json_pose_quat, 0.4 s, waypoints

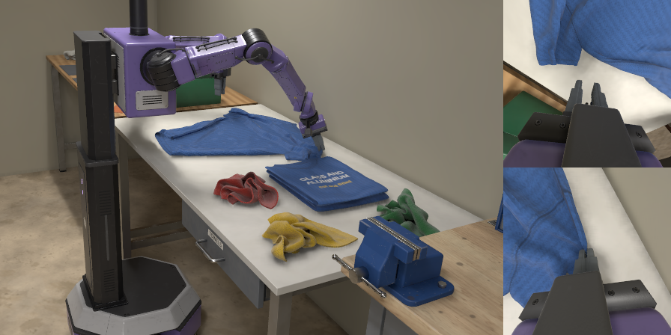R 682 -214 836, 47 3 -88, 80 -44 41, 3. L 492 346 922, 0 0 -100, -81 -58 0, 20. Base. Camera -436 -1926 1546, 41 84 -37, 91 -42 5
{"right": {"position": [0.682, -0.214, 0.836], "rotation": [0.116, 0.821, 0.518, 0.211], "gripper": 0.003}, "left": {"position": [0.492, 0.346, 0.922], "rotation": [0.000, -0.890, 0.456, -0.001], "gripper": 0.020}, "base": [0.000, 0.000, 0.000]}

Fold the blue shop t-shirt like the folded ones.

{"right": {"position": [0.690, -0.214, 0.836], "gripper": 0.006}, "base": [-0.005, 0.000, 0.000]}
